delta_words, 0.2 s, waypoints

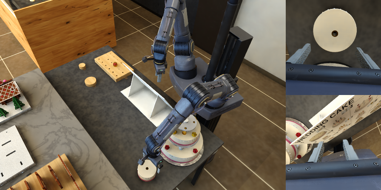R 99 921 965, 0 100 0, -16 0 99, 46. L 57 1156 516, 0 100 0, -63 0 77, 110. Base. Camera 1235, 0 75 66, 100 0 0

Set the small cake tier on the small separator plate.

R near 1 cw 1 L left 10 down 40 near 5 tipaway 0 B500500499
